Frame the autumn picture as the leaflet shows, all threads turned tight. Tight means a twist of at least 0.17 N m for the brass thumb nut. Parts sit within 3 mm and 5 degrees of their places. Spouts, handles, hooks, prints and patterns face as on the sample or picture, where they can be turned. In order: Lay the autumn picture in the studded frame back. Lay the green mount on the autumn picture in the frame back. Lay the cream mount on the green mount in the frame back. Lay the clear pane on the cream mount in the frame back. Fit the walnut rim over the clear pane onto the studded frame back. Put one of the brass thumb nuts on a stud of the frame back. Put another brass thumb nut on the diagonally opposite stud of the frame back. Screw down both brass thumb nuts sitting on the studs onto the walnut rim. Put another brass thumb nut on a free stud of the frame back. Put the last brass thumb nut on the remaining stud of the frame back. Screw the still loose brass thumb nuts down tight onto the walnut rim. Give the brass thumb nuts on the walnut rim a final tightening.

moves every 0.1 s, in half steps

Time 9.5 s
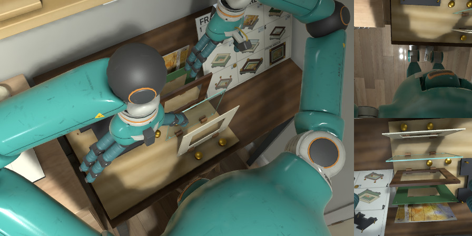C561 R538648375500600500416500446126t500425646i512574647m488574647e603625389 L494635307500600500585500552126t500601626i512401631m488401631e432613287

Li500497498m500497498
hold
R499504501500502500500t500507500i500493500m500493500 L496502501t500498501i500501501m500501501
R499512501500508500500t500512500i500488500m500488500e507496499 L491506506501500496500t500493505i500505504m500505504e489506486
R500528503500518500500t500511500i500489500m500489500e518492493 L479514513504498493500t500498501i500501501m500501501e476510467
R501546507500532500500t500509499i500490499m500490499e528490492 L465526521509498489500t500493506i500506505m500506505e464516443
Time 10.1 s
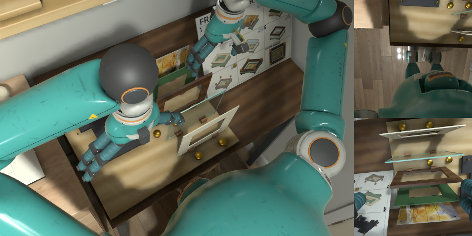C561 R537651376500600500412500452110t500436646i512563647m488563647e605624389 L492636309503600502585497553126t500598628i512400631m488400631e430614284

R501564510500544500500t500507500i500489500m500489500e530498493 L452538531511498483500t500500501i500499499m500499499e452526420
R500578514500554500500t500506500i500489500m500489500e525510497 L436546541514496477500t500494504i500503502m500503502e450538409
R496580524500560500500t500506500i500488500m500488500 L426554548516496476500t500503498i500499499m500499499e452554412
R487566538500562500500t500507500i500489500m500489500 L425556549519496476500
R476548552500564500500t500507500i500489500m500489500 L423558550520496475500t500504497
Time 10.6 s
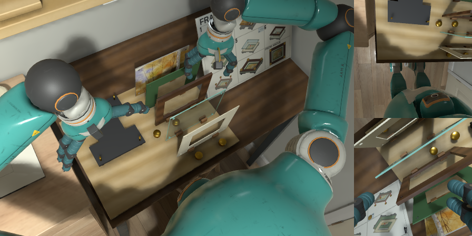C561 R537671382501600500400501501084t500445646i512547647m488547647e610627389 L476649320522596515580473553126t500597630i512402632m488402632e417626262

R464528566500564500500t500508500i500488500m500488500 L423556550520494475500
R457516576500562500500t500508500i500488500m500488500 L425558549517494475500i500500499
R454514582500562500500t500509500i500488500m500488500 L425560549519496476500
R454512582501564501500t500509500i500488500m500488500e450502507 L426558550519496476500
R454510582503562500500t500509500i500488500m500488500e443500505 L428556549519496476500
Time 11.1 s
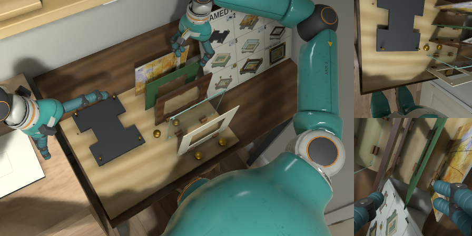C561 R525676402501600499418501557056t500457646i512530647m488530647e598630391 L456665334543584532568446550126t500599628i512402632m488401631e413639247

R457510576503558500500t500511500i500489500m500489500e445504504 L432552545517496477500
R464514563501548501500t500512500i500494500m500494500e455506503 L442544538514496480500
R476520547501534501500t500512500i500496500m500496500 L459536529510496485500
R487518524501516501500t500512500 L474520520509498492500
R497518506t500506498i500494498m500494498 L487512510504498496500
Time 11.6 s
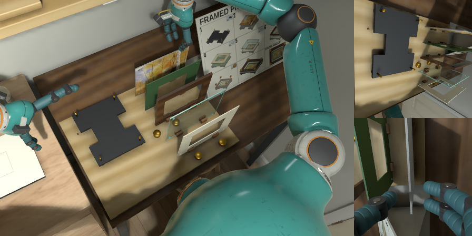C561 R517681417501600500446501584029t500474646i512520647m488520647e587632392 L442675344555572543556430544126t500599628i512403632m488401631e412646245

R501510499500500500500t500503500i500499500m500499500 L496504504
R501502499t500503500
L500500500
hold
R499504499
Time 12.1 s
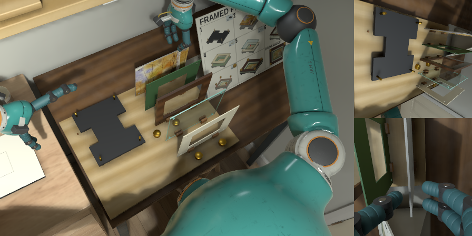C561 R517682416501600500446501584022t500479646i512519647m488519647e588632392 L441676345555571544555429544126t500599628i512403632m488401631e412647245

R500514497
R501528496t500505500i500495500m500495500
R503540497501500501500
R503542497t500505500i500494500m500494500
R501536499t500505500i500494500m500494500
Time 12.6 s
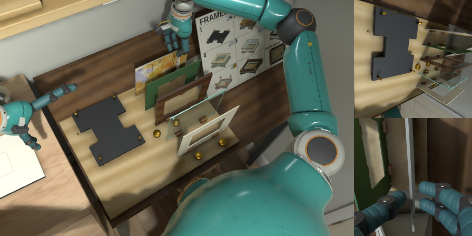C561 R518690416500600500445500584013t500484646i512514647m488514647e589636393 L441676345555571544555430544126t500599628i512403632m488401631e412647245

R500522500t500505500i500494500m500494500
R500510500t500505500i500494500m500494500
Rt500505500i500494500m500494500
Rt500505500i500494500m500494500
Rt500501499i500498499m500498499
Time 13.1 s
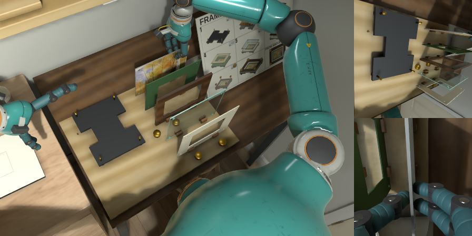C561 R518693415500600500445500584000t500490646i512507648m488507648e590637394 L441676344555571544555430544126t500599628i512403632m488401631e412647245

R500496500t500510495i500492496m500492496
R500486500t500520488i500485491m500485491
R500466500t500527484i500480489m500480489
R500444500
R489432491t500525485e486466491
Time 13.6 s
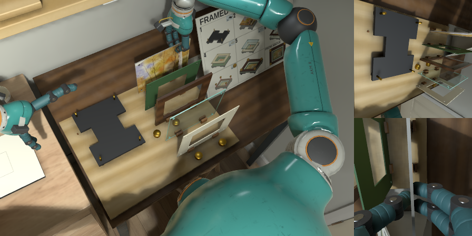C561 R518684415500600500446500584000t500492645i512506646m488506646e589635393 L441676345555571544555430544126t500599628i512403632m488401631e412647245

R463432477e462464487
R438448460e438474488
R414476444e421486485
R397494436e410492480
R396502434e404496474
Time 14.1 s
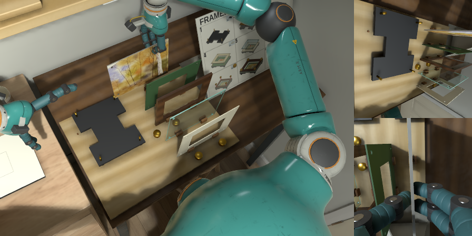C561 R497675402500600500445500584000t500492645i512506646m488506646e572629389 L441676345555571544555430544126t500599628i512403632m488401631e412647245

R404498440
R420500447
R438500460
R461500474
R479500487
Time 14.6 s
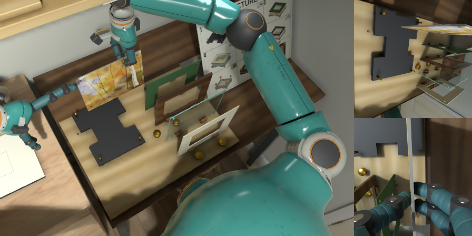C561 R479675391500600500446500584000t500492645i512506646m488506646e553629381 L441676344555571544555430544126t500599628i512403632m488401631e412647245

hold
hold
R500500500
hold
R499500496497502500500
R496500490494508500500
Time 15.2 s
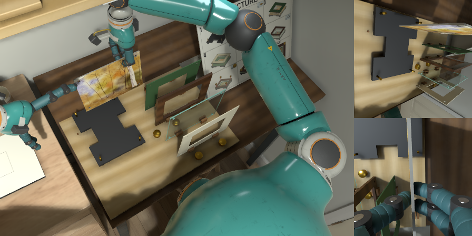C561 R479675390500600500446500584000t500492645i512506646m488506646e552629381 L441676345555571544555430544126t500599628i512403632m488401631e412647245

R493500482489520503500
R493500470482534504500
R495500463473546504500e511508509 L503502503
R500502460467556504500e524506516 L508504506
R506504460465562507500e544512527 L520510511
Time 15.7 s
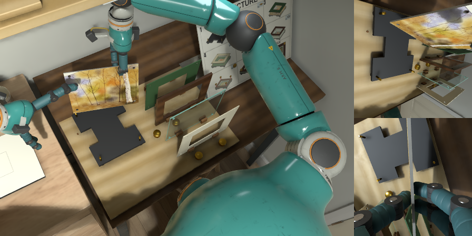C561 R477675382494598481478517596000t500492645i512506646m488506646e555630383 L442676345555571544555430544126t500599628i512403632m488401631e412647246

R512506460463564505500e558522533 L532516521
R513502459462564507500 L541518530
R513512456463564505500 L545526531
R514512455463562505500 L545522531
R516516453463562505500 L544522530
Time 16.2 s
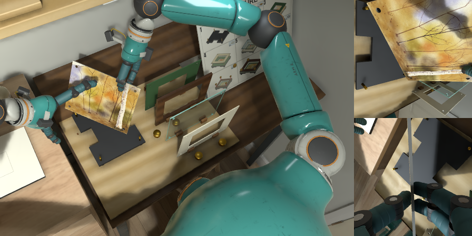C561 R480677369470587460531549582000t500492645i512506646m488506646e572637391 L453682352555571544555429544126t500599628i512403632m488401631e412651253

R516518456466558505500 L538518524
R514514460472550505500e564506510 L525512517
R512510469477540503500e547498505 L513508510
R507508479483526503500 L506504503
R503504489490514501500
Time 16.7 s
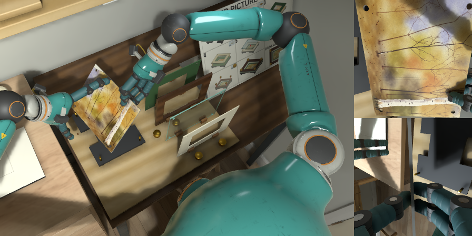C561 R483681360449575458557566549000t500492645i512506646m488506646e587639394 L459685356555571544555429544126t500599628i512403632m488401631e412653258

L500500500
hold
hold
L506506503501500499500
L513512507500498497500
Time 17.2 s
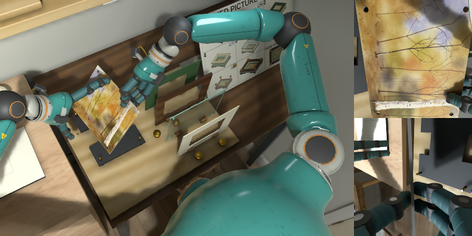C561 R483681359448574458558567546000t500492645i512506646m488506646e588639394 L459685357556570544555429544126t500599628i512403632m488401631e412653258

L523524511497498494500
L530530519497498491500
L531534520497498491500
L528532520499498496500t500496504i500505503m500502501
L523524514t500488510i500513508m500511506
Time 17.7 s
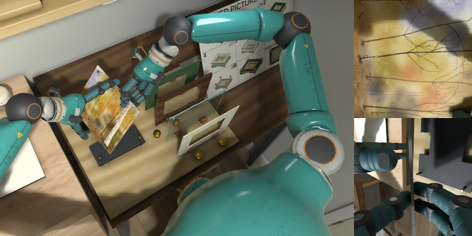C561 R483681359448574458558567546000t500492645i512506646m488506646e588639394 L467693361559568544550427547126t500598629i512403632m488401632e412658264

L515516510i500513508
Lt500489508i500510507m500510506
Rt500524486i500480489 L501502501t500499501i500499500m500507505
Lt500498501i500501500m500501500
Lt500495503i500504502m500502501
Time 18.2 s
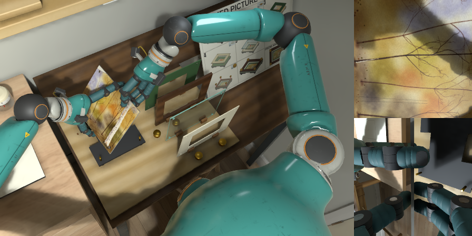C561 R483681359448574458558567546000t500492644i512506646m488505646e588639394 L469695362559568544550427547126t500590636i512411638m488412638e413660265

Lt500493504i500506503
Lm500503502
Rt500518490i500484492m500486493
R500500500501502501500t500506497i500494498m500495498
Rt500499500i500501500m500501500
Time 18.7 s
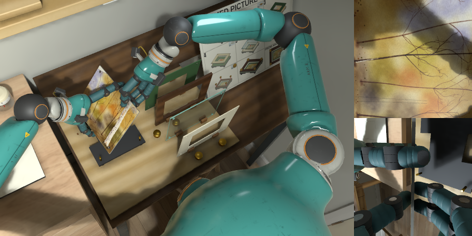C561 R483681359448574458558567546000t500491645i512507647m488506646e588639394 L469695362559568544550427547126t500589637i512412638m488411637e413660265

R500500500t500498500i500502500m500502500
R500500500500498500500t500497500i500503500m500503500
Rt500496500i500504500m500504500
R501498501t500496500i500505499m500505500 L500500500
R506490506t500492500i500509499m500510500
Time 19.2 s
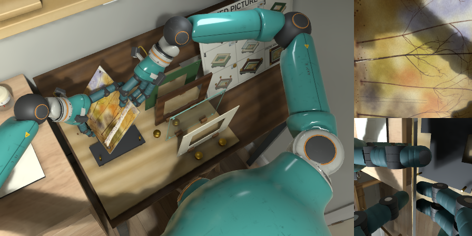C561 R483680359448574458558567547009t500486645i512512646m488511646e588639394 L469695362559568544550427547126t500589637i512412638m488411637e413660265

R513482510i500508500
R524468519 L500502500499500504500
R537456529503496500500 L499506501494502508500
R548460543510480499500i500501500m500502500 L497510500490504518500
R553474551520464497500 L496514501484504527500
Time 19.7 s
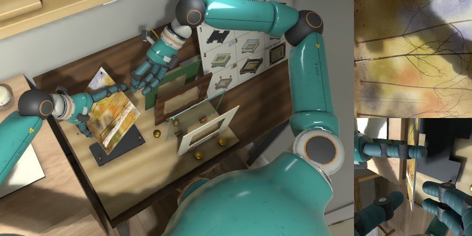C561 R492672368452577457553564556022t500480645i512519647m488519646e595637394 L468697362552576539558435549126t500589637i512412638m488411637e413658268

R552492553527452496500 L496518501480506534500
R549504550531446495500e490490499 L494522500477508539500
R549512550533442493500e489486497 L493524501477508542500
R549512550534442495500e487490499 L493526501477506542500
R548510548534442495500 L496528501477506542500t500496502i500506503
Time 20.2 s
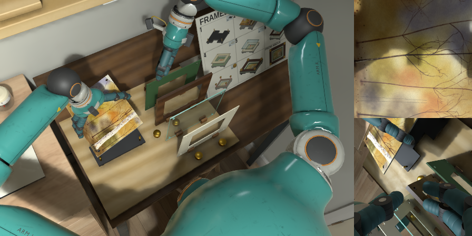C561 R507674382477590464517540590022t500480645i512519646m488519646e594635393 L466704362522596518579471555126t500589637i512412638m488411637e418651283

R548512548533444493500 L499536501477506539500
R548510548534444495500 L500538503483506534500
R549512550534442495500 L501540501486504525500
R549510547533442493500 L501530501491504517500
R548512546531444495500 L500520500494502511500
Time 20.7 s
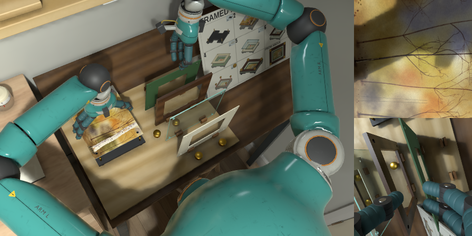C561 R520676395496599486468512594022t500480645i512519646m488519646e595634393 L465714362498600504585499553126t500589637i512413638m488412638e425651297

R544514541528450495500e528494497 L500510500
R535518533523460497500
R520520520513478499500
R507524507504492499500
R501514501501498499500
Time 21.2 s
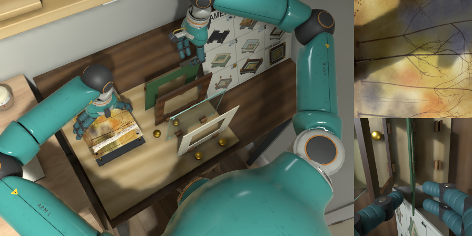C561 R527682402500600500446500584022t500480645i512519646m488519646e601634393 L466715362497600503585501553126t500589637i512413638m488412638e426651298

hold
hold
R499512499 L504508499499500499500t500495503m500502500
R499524499t500503500i500496500m500497500 L507516499
R499538499i500495500m500496500 L507520499500500497500
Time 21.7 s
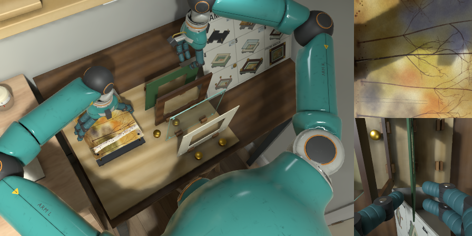C561 R527685402500600500446500584020t500481645i512518646m488518646e601636393 L466717362498600503585500553126t500589637i512413638m488412637e426652298

R500544500501498501500t500504500 L506520500500500497500
R500540500t500504500i500495500m500496500 L504518499
R500526500500500500500i500495500m500496500 L503518500
R500514500t500504500i500495500m500496500 L500522500
Ri500495500m500496500 L499524499
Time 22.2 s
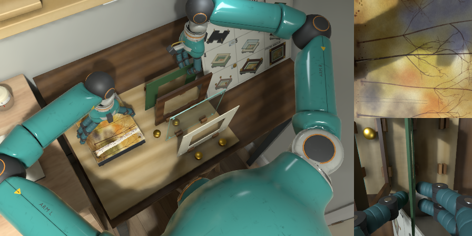C561 R527693402500600500445500584008t500487645i512511647m488513646e601640394 L467722362499600502585499553126t500589637i512413638m488412637e426655298

Rt500504500i500495500m500496500 L500522500
Rt500504500i500495500m500496500 L500520500
R500500500t500504501i500495500m500496501 L500514500
Rt500501501i500499500m500496501
Rt500498500m500495500
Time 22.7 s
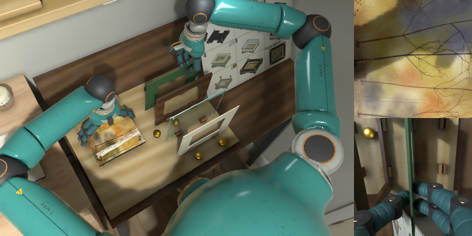C561 R527693402500600500445500584001t500490646i512507647m488508647e602640394 L467726362499600503585499553126t500589637i512413638m488412637e427657298

Rt500509495i500491496m500493496
Rt500520489i500484492m500487492 Lt500496502i500504502
Rt500527484i500479489m500483490 L500500500499500499500t500499501i500501501m500500501
Lt500501499i500499499m500499499
L500498500t500502498i500498498m500497498
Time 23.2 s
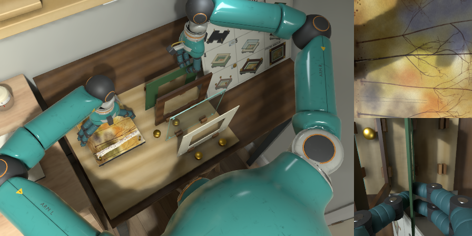C561 R527693402500600500445500584000t500492644i512505646m488505646e602640394 L467726362500600502585499553126t500590636i512411637m488411636e427657299

Rt500524486 Lt500503497i500497497m500496498
L500488500501500501500t500504497i500496497m500495498
R500498500 L499476499t500504496i500495497m500498499
R500488500 L497454497501500499500m500499499
R500474500 L492434494504500493500t500502499
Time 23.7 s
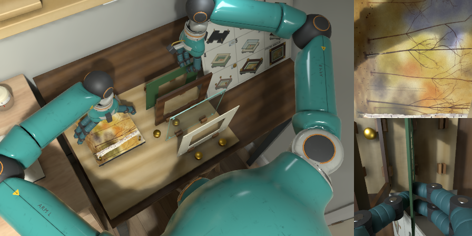C561 R527691402500600500445500584000t500492644i512505646m488505646e601639393 L467718361500600503585498553126t500594631i512406634m488407634e426655298

R499454499 L479418484513498479500m500499499
R496436496e492468494 L463412471521496468500t500504497i500495497m500495497e448468402
R475432483 L454410462527494459500m500495497
R448440467 L451412461527494456500t500503497
R420464450 L451416461529494455500
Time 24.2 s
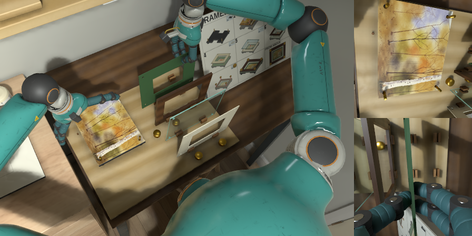C561 R519676397500600500445500584000t500492644i512505646m488506646e595633392 L457694354531592525575460552126t500598629i512402632m488403632e414648272

R403488439 L454418464527494456500
R399500434i500479488e401490488 L458426469524494462500
R400500436e401488480 L463436474521496468500
R413500446 L476456481516498476500
R430500457 L486474489509498486500
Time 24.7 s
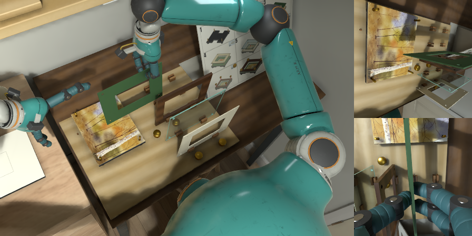C561 R493675380500600500445500584000t500492644i512505646m488506646e569630389 L447677347554572544557431544126t500599628i512402631m488403632e412646248

R451502470 L496488496504498493500
R472500483
R487498493
hold
R500500500
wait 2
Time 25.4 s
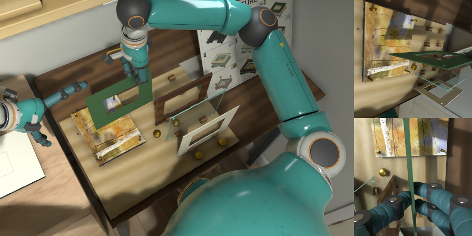C561 R488675377500600500445500584000t500492644i512505646m488506646e561630386 L447676347555571545555429544126t500599628i512402631m488403632e412646247

R501500499496506501500
R499498496490514501500
R497496491483528503500
R496496484476542504500
R496496482470554504500
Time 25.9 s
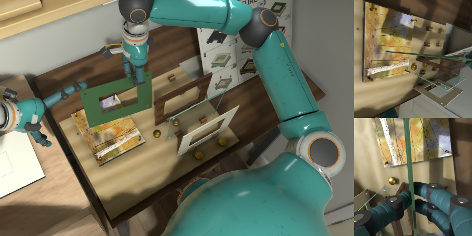C561 R487675374497599489463509593000t500492644i512505646m488506646e563632387 L447676347555571545555429544126t500599628i512402631m488403632e412646247

R494494480466560505500e527512513 L500502500
R496494479463564505500e535514516 L506506506
R496498476463564505500e542516517 L514512511
R494508477465564507500 L528520520
R495514475465562507500 L539526529
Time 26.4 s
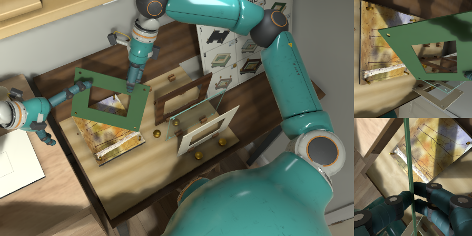C561 R485674368477591464518540590000t500492644i512505646m488506646e572636391 L450679349555571545555429544126t500599628i512402631m488403632e412647249

R496522473463560505500 L544530533
R496526473466560505500 L542528531
R496526476469554505500 L532522524
R496520479473544504500 L520514514500500500500
R496514484482532501500 L508506506
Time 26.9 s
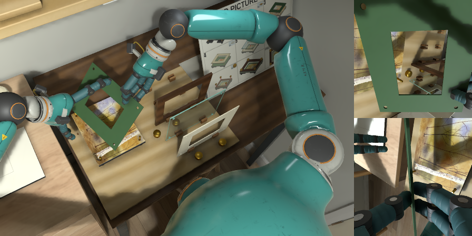C561 R483680361452577457554564555000t500492644i512505646m488506646e586644395 L460685356555571545555429544126t500599628i512402631m488403632e412651257

R499510490490520501500
R499504496494510503500
Ri500478488m500484492e503496500
Le500494500
hold
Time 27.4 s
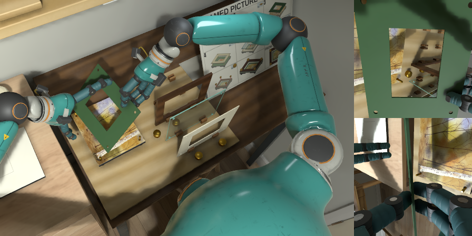C561 R483681359447574458558567546000t500492644i512505646m488506646e588644395 L460685356555571544555429544126t500599628i512402631m488403632e412651258

hold
L504506504497500500500
L511512509
L518520516497498500500
L522526520497498500500
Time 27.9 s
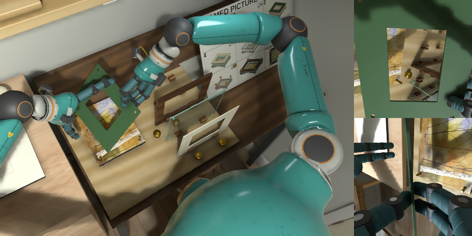C561 R483681359447574458558567546000t500492644i512505646m488506646e588644395 L462687358555571544555430545126t500599628i512402631m488403632e412652260

L525530520497498500500
L524528519t500496504i500505503m500505503
L517522514t500488510i500513509m500513509
L510514510
L506508506t500489508i500511507m500510507
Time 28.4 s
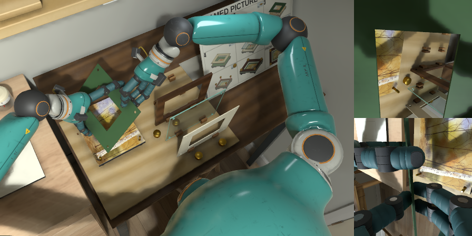C561 R483681359447574458558567546000t500492644i512506646m488506646e588644395 L468694362555572543555430547126t500591636i512411638m488411638e413655266

Lt500499501i500503502m500503502
R500500500i500477486 Lt500496502i500504502m500505502
Lt500495503i500504502
Lt500494503
hold
Rt500518491i500482491m500488495
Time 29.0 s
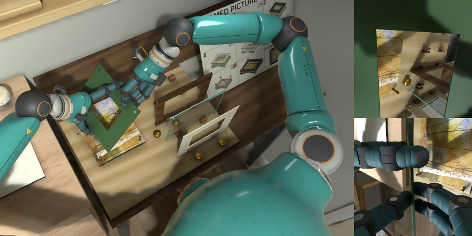C561 R483681359447574458558567546000t500492644i512506646m488506646e588644395 L468694363555572543554430546126t500590636i512412639m488413638e413655266

Rt500506497i500494497m500496498
R500500500503500500500t500499500i500501500m500501500
Rt500498500i500502500m500502500
R500500500500500500500t500497500i500503500m500503500
Rt500496500i500503500m500504500
